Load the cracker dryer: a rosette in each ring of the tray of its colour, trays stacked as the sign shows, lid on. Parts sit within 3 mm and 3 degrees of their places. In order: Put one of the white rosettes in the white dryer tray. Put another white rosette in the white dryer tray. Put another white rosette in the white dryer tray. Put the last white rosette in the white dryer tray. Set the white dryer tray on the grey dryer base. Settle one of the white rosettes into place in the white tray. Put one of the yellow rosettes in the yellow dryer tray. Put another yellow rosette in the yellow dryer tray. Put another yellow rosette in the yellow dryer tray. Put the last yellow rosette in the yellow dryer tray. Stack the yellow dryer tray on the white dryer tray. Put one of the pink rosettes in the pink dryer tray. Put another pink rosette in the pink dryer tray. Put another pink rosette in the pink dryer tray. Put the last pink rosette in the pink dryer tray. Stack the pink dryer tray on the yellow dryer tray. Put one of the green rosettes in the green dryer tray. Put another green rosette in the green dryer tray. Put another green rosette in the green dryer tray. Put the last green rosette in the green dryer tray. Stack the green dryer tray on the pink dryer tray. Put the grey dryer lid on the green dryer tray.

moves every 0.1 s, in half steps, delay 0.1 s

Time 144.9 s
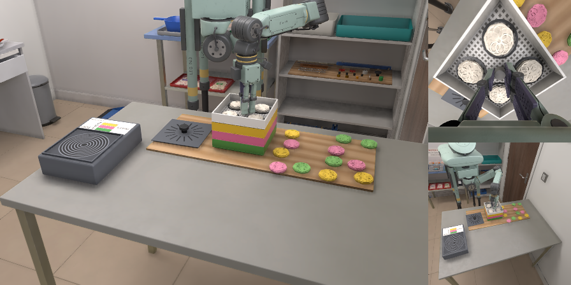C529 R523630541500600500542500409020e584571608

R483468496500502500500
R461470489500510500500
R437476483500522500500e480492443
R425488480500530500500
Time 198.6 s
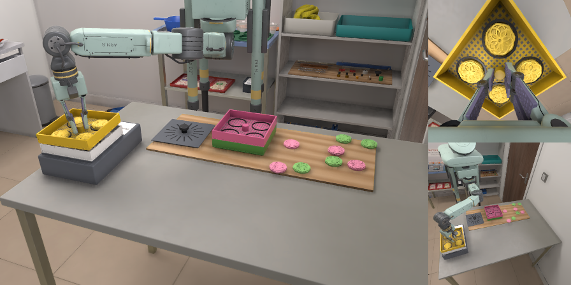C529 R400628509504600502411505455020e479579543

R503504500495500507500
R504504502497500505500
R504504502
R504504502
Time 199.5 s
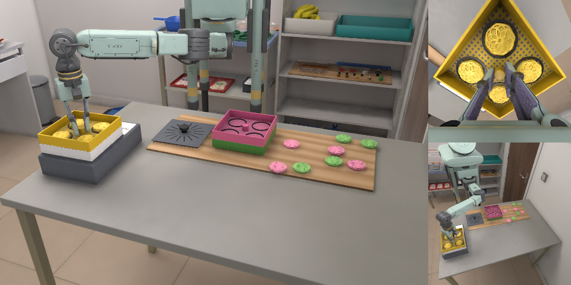C529 R400629509500600500411500455020e484580542

hold
hold
hold
hold
R500494500
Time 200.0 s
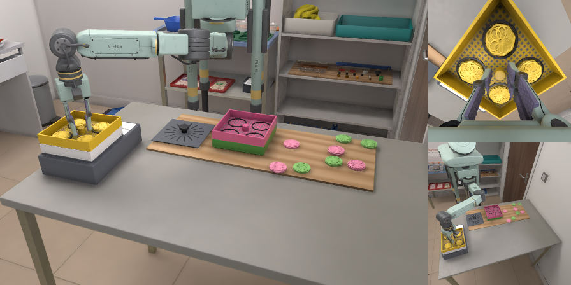C529 R401629509500600500411500455031e484580542

R500480500
R500458500
R506436500
R526428499500498500530
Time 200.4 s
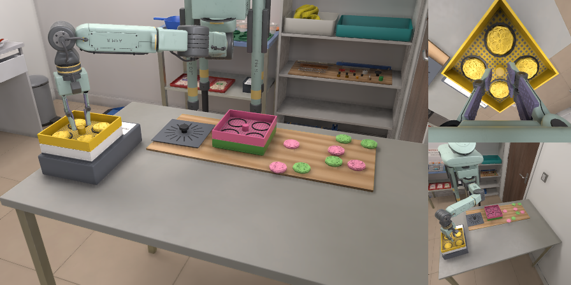C529 R401621509500600500411500455031e483576543

R557432496500494500500
R587456491500490500500
R604488492502488499500
R611514491502488499500
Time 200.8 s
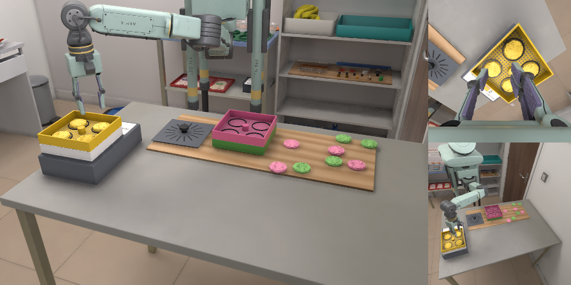C529 R417611508500600499414500449054e498570543

R611526491502486499500
R611532491500486500500
R608532491501486502500
R611532491502486499500
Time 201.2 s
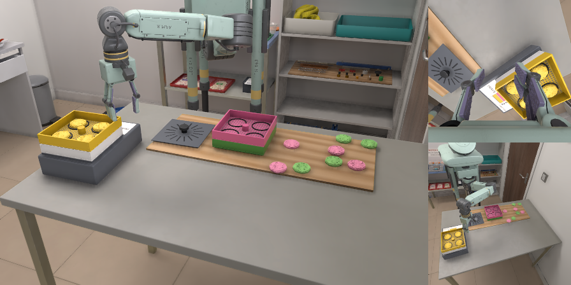C529 R441618506500600499419499441061e521572545

R610530489502486499500
R608530491502486499500
R610530489502486499500
R610530489500486500470
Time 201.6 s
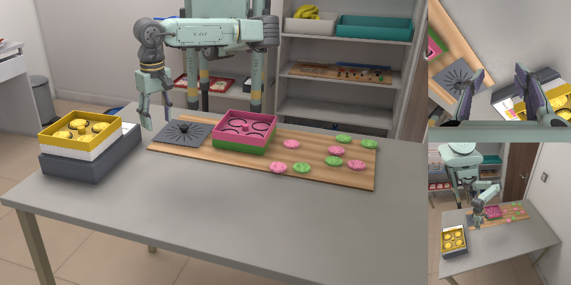C529 R464624504500600500426500433061e540574551

R610530492500486500500
R607530492502486499500
R606530491502486499500e567524540
R610530489502486499500
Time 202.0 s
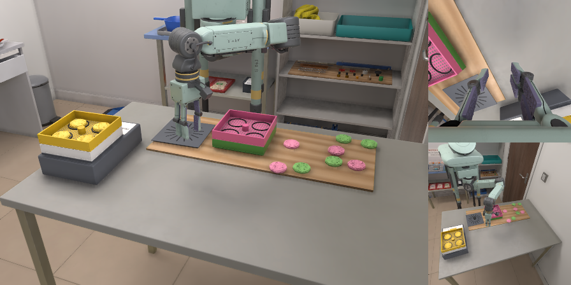C529 R484630502500600500432500426040e553576557

R608530491500488500500
R608530491499486498500
R607530492500486500500
R608530491502486499500
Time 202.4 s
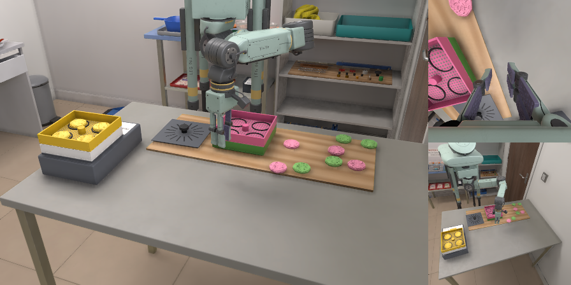C529 R510637500500600500441500419031e568582570

R608530491502486499500
R608530491499486498500
R608532491499486498500
R594532493500488500500
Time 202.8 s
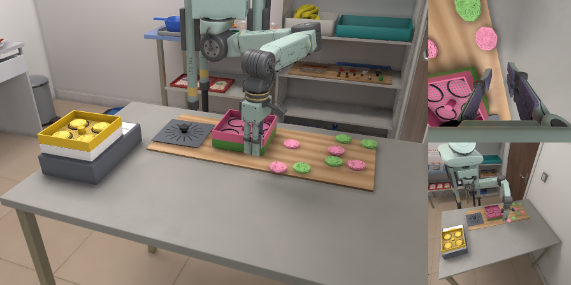C529 R531643498500600500449500414031e574585576

R574532494500488500500
R550530496499490498530
R524524497499492498500
R504516499
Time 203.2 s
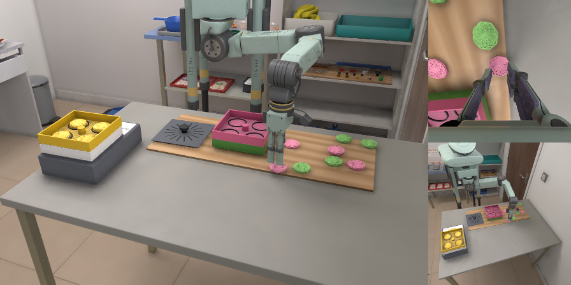C529 R545649497500600500456500410033e578589581

R500508500
hold
R500502500
hold
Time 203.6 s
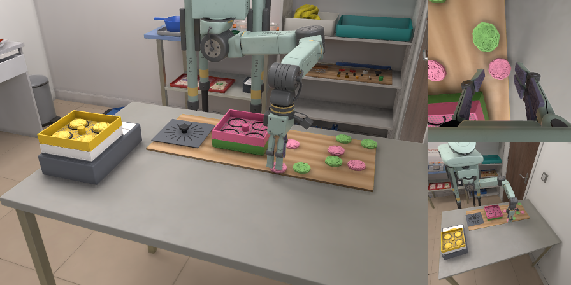C529 R545651497500600500457500410061e578590581

hold
hold
R500506500
R500514500
R500518500
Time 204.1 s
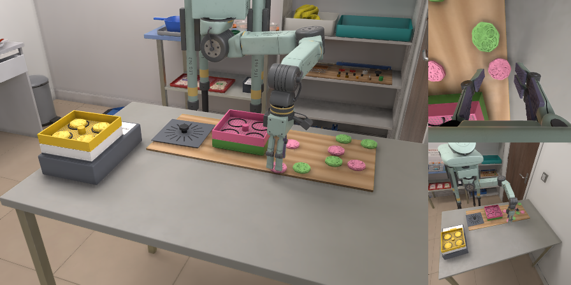C529 R545652497500600500457500410061e578590581

R500518500
R500512500
R500506500e500510497
hold
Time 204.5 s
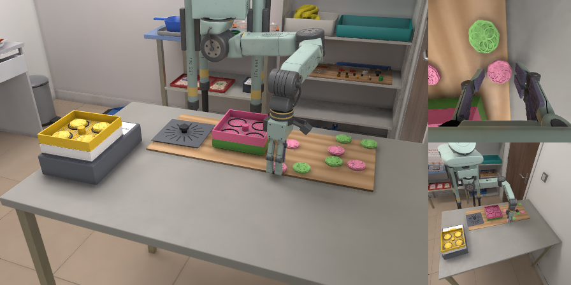C529 R545655497500600500457500410061e579592581

hold
hold
R500500500500500500487
hold
hold
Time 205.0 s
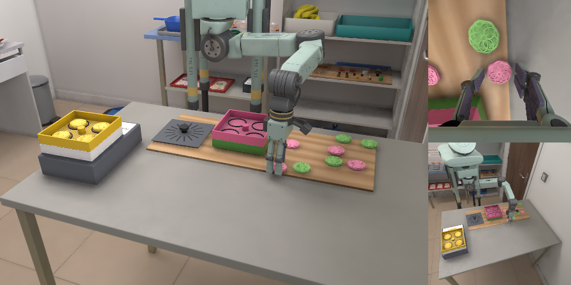C529 R545655497500600500457500410057e579593581

hold
hold
hold
R500494500
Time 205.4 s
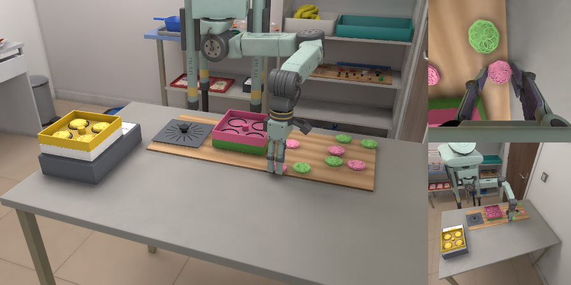C529 R545655497500600500457500410049e579593581

R500480500
R498460507500494500500
R492440518500484500500
R482428537500476500500
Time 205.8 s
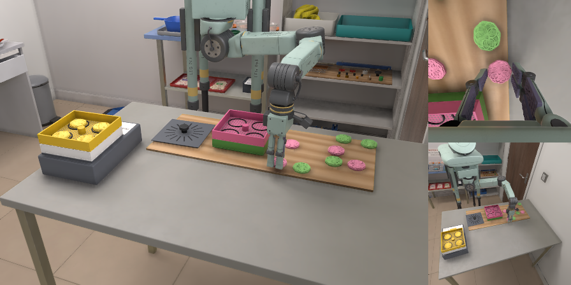C529 R544647499500600500461500408049e579588582

R472422556500470500500
R463430574500466500500
R458442586501466502500
R455460592503466500500
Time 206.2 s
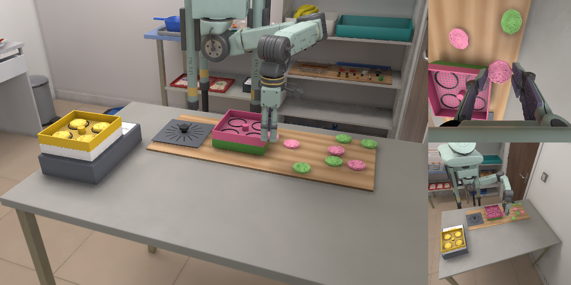C529 R538634511501600499481499402049e580580589

R453474599503466500500
R452486600501466502500e511476559
R450494601501466502500e510480557
R452502600501466502500e506480553
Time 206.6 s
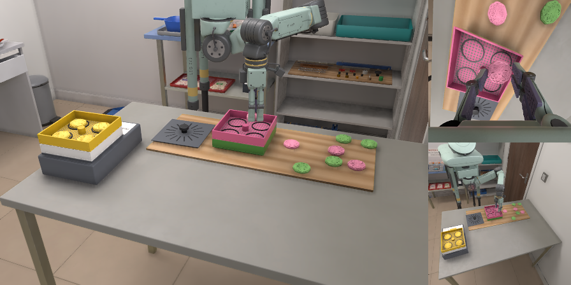C529 R527629534501600499509499400049e583572605

R452508600503464503500
R458518586503466503500
R467530569501468502500
R479534542501474502500
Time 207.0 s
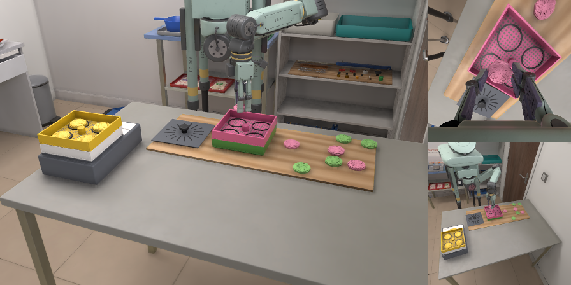C529 R518632552501600499533499406049e584568615

R492528518501482502500
R498518504501490502500
R500510500
hold
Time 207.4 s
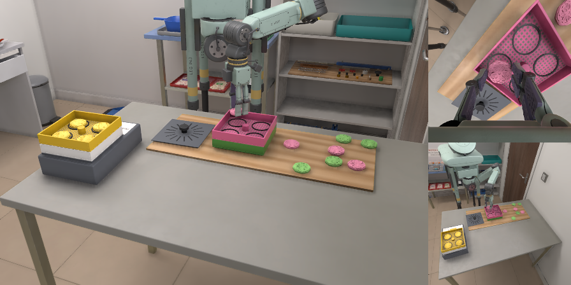C529 R517637555500600500542500409049e584567616

hold
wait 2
R499514498
R499530498
R499538498
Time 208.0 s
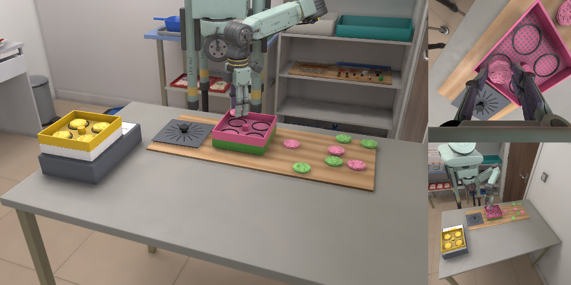C529 R517639555500600500542500409049e584568614

R498536501
R498526501
R500514500500500500507
hold
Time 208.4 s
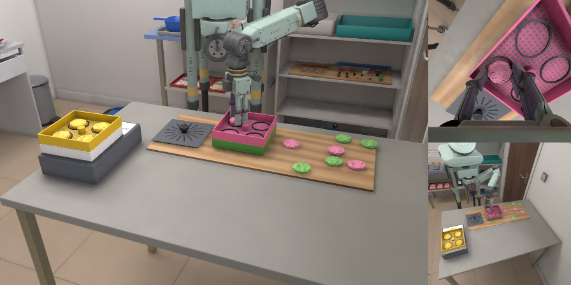C529 R517645555500600500541500409049e584570613

hold
hold
R500498500
R500490500
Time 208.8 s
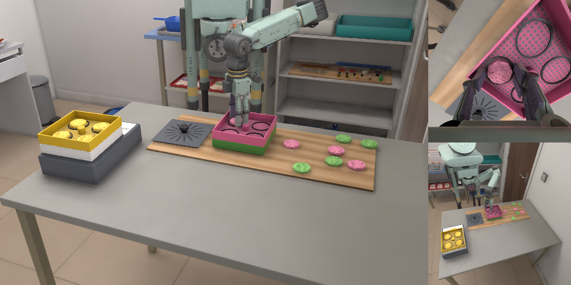C529 R517646555500600500542500409056e584570613

R500478500e498498504
R502458499e498494510
R507444496500502500504
R522446489500510500500
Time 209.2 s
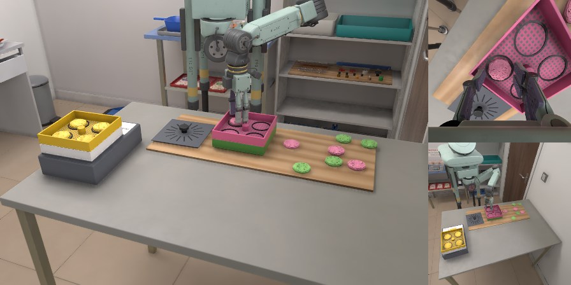C529 R517639554500600500541500409056e584568615

R538458480500520500500
R552474471503530500500
R559490467502536499500
R561502466500538500500
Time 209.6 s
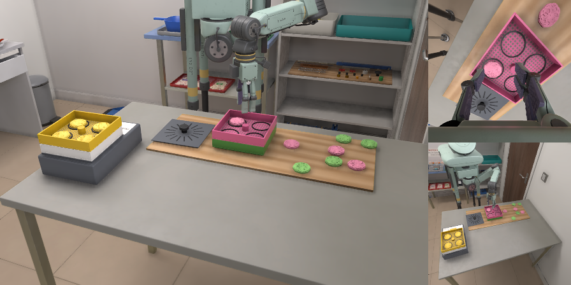C529 R526631550500600500525500403060e586571618

R560508469500536500500
R562510468499536498500
R562514468499536498500e511538498
R559516467499536498500
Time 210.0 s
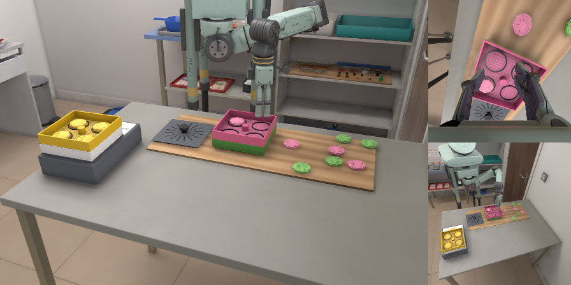C529 R539633543500600500498500400060e588579618

R558518469499536498500
R558522469499538498500
R556526470500538500500
R552536471499536498500
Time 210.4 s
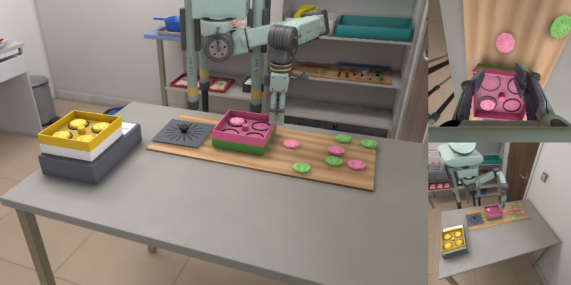C529 R552637536500600500472500404060e590586617

R543544476499536498496
R528548484499534498500
R518546490499532498500
R507536496499524498504
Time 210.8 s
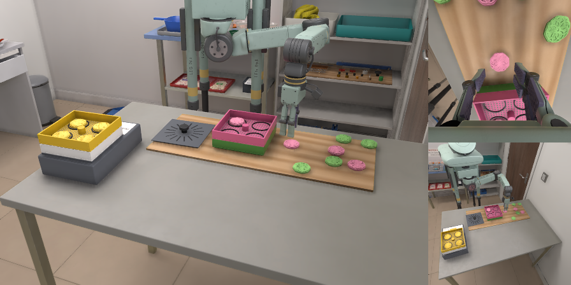C529 R560646532500600500448500415056e591592616

R502522499500514500500
R500510500500506500500
R500504500
hold
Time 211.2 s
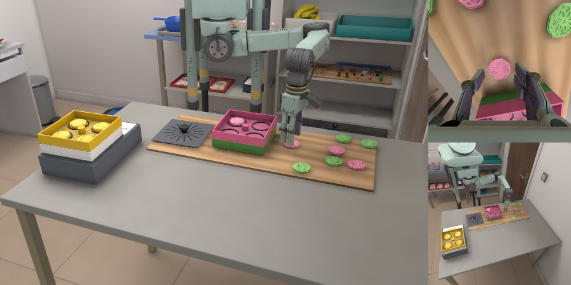C529 R560651531500600500440500420060e591594616

hold
hold
R500508500
R498514501
R498518501
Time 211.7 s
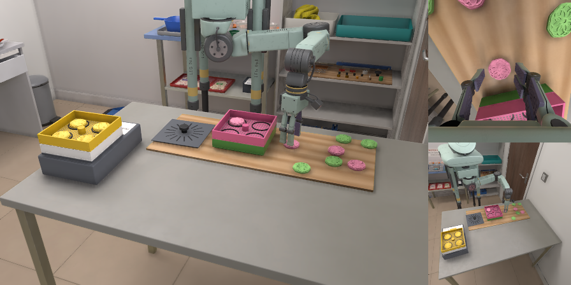C529 R560652531500600500440500420060e591595616

R500518500
R500512500
R500506500
hold
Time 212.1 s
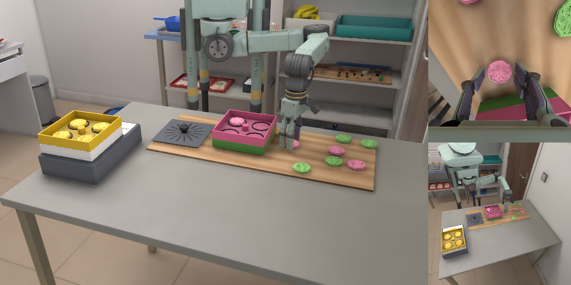C529 R560655531500600500440500420060e591596616

hold
R500500500500500500487
hold
hold
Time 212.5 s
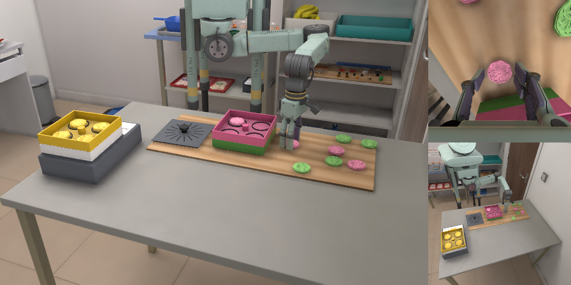C529 R560655531500600500440500420059e591596616

hold
R500498500
R500488500
R500474500500502500500
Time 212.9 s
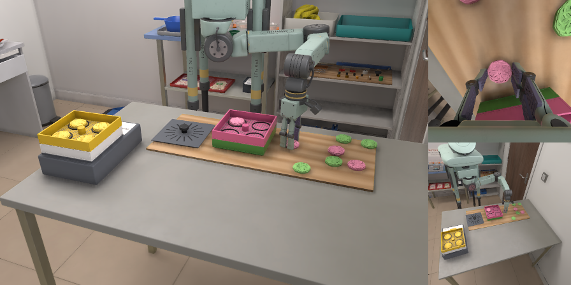C529 R560655531500600500440500420049e591596616

R498454501500508500500
R491438505500516500500
R482430513500522500500e497474503
R469430522500526500500
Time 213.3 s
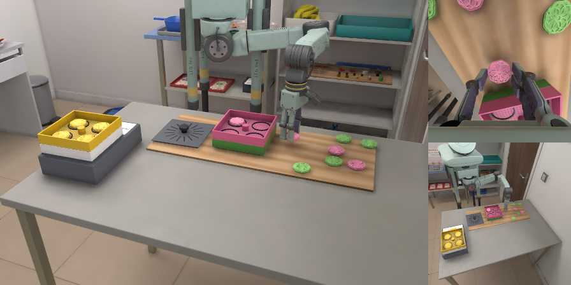C529 R559644532500600500434500425049e591590617

R455446531500528500500
R443464538502528499500
R434482544503528500500
R431494546501528502500
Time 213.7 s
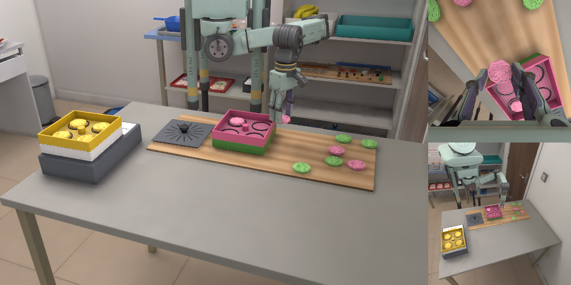C529 R549634539501600500420500440049e590586618

R440504541501526502500
R454512532501522502500
R472516519501516502500
R490516506500510500500
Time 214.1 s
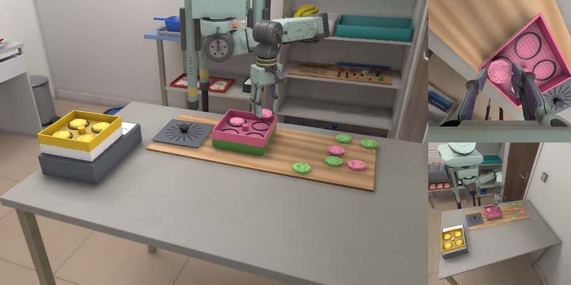C529 R537635547500600500411500455049e590587619

R498512501500506500500
R502506499
R502502499
hold
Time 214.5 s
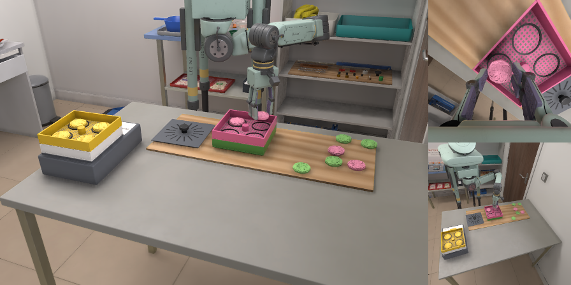C529 R537637547500600500409500458049e590588619

hold
R501506502
R501512502
R501520502
R500526500
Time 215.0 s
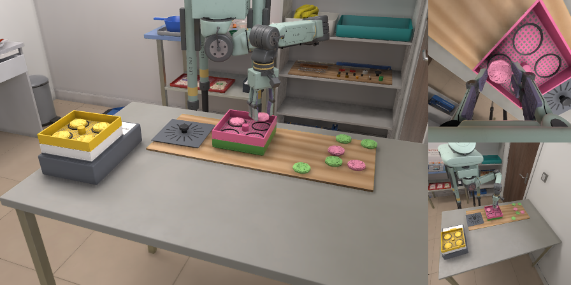C529 R537639548501600500409500458049e591590619

R500530500
R500530500
R498522501
R500512500500500500507
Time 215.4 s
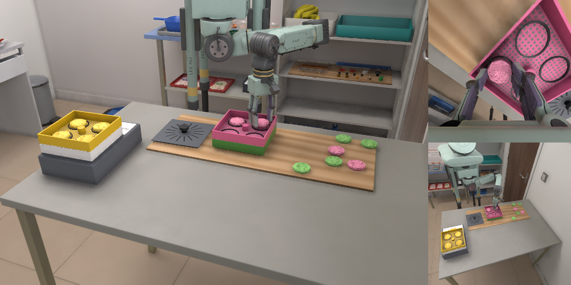C529 R537645548500600500409500458049e591592619

hold
R500500500
hold
R500498500
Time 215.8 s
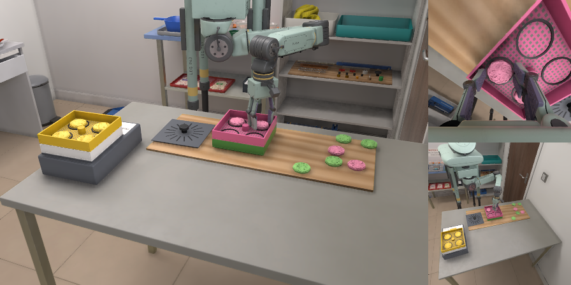C529 R537646548500600500409500458056e591593619

R500488500
R500472500
R502450499e497484497
R507434496500502500504
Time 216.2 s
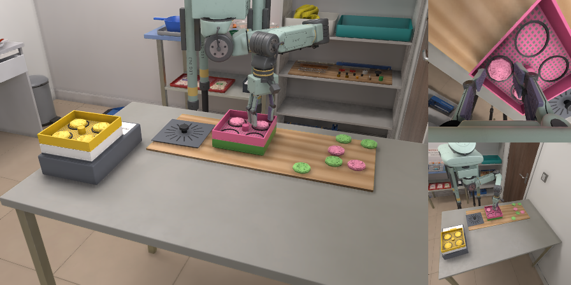C529 R537641548500600500409500458056e591591619

R529434485500510500500e492458507
R554442474500518500500e490446516
R573470466500524500500
R582498461500530500500e500496506
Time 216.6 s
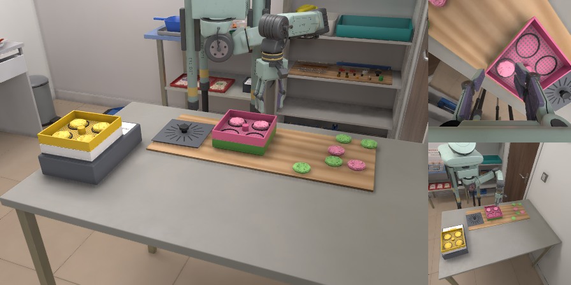C529 R547628543500600500405500469060e589583621

R585520458500532500500e498496501
R587528459500532500500e502506499
R585532461499532498500
R584536459499532498500
